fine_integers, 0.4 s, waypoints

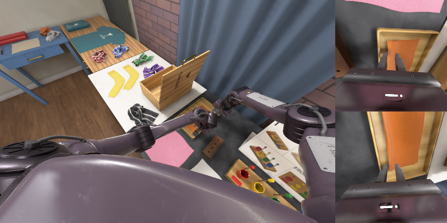R 639 -204 58, 15 21 -97, 57 78 26, 22. L 492 -96 57, 24 15 -96, 56 78 26, 22. Base. Camera 126 14 753, 53 14 -84, 25 -97 0
63889,-20409,5803,9365,28864,3819,2203,49196,-9632,5718,9238,27939,3201,2200,0,0,0

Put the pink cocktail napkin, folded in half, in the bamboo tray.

64284,-19572,11250,9448,29126,3051,2203,49525,-8972,11048,9185,27220,1967,2200,-15,-6,2
